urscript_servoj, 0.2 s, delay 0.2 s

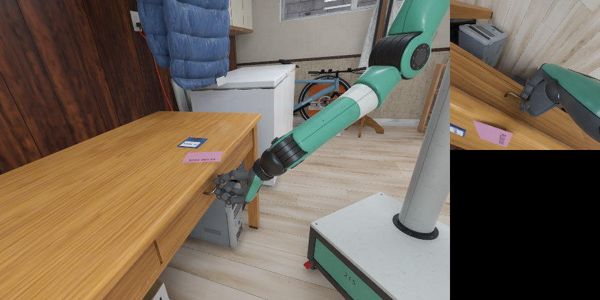R joints 4 17 48 -50 -39 -105, 691 -205 42, 69 -71 -12, -9 9 -99, 5, tips 22 45 153, 30 70 155, 6 71 155. Camera 875 359 434, -32 -85 -41, -92 39 -9
servoj([0.0709, 0.2980, 0.8400, -0.8689, -0.6824, -1.8400])
rq_move(245)
set_thumb([0.022, 0.045, 0.153])
set_index([0.030, 0.070, 0.155])
set_middle([0.006, 0.071, 0.155])

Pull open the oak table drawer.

servoj([0.0372, 0.2402, 0.9261, -0.8535, -0.7239, -1.8421])
rq_move(255)
set_thumb([0.023, 0.059, 0.148])
set_index([0.030, 0.058, 0.151])
set_middle([0.007, 0.064, 0.152])
